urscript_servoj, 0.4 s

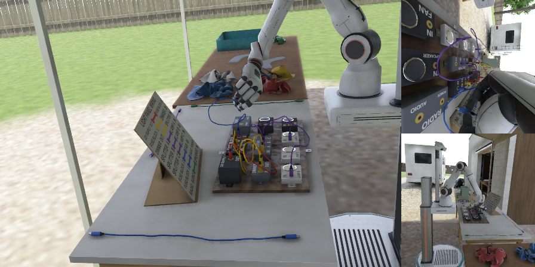R joints 28 26 122 42 79 129, 547 -15 131, 67 32 -67, -45 89 -3, 0, tips 24 51 154, 26 79 156, 9 64 88, -14 60 80, -31 59 72. Torso joints 586. Base. Camera 318 1668 687, 21 -91 -36, -98 -18 -11
servoj([0.4952, 0.4577, 2.1363, 0.7249, 1.3735, 2.2439])
rq_move(255)
set_thumb([0.024, 0.051, 0.154])
set_index([0.026, 0.079, 0.156])
set_middle([0.009, 0.064, 0.088])
set_ring([-0.014, 0.060, 0.080])
set_little([-0.031, 0.059, 0.072])
set_torso([0.586])
set_base([0.000, 0.000, 0.0000])

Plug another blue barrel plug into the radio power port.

servoj([0.4932, 0.5522, 2.1322, 0.7818, 1.3364, 2.2011])
rq_move(254)
set_thumb([0.026, 0.060, 0.150])
set_index([0.028, 0.069, 0.151])
set_middle([0.009, 0.064, 0.089])
set_little([-0.030, 0.059, 0.073])
set_base([0.000, 0.000, -0.0001])
